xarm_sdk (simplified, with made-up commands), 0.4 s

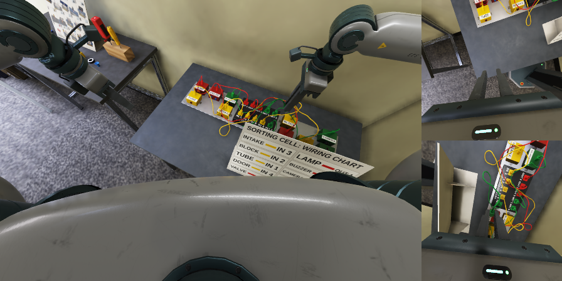R 443 -322 1076, 0 2 -100, 93 -36 -1, 13. L 445 275 1126, 16 -13 -98, -62 -78 0, 28. Base. Head -3 66. Camera 114 -3 1519, 41 -2 -91, -5 -100 0
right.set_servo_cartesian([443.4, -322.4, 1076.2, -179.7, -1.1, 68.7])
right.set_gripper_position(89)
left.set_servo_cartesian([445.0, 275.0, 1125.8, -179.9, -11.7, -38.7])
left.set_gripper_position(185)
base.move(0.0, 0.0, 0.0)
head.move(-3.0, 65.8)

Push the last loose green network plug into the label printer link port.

right.set_servo_cartesian([459.0, -375.9, 1061.3, -180.3, -9.5, 87.1])
right.set_gripper_position(0)
left.set_servo_cartesian([444.9, 275.1, 1125.8, -179.9, -11.7, -38.6])
base.move(-0.1, -0.1, 0.0)
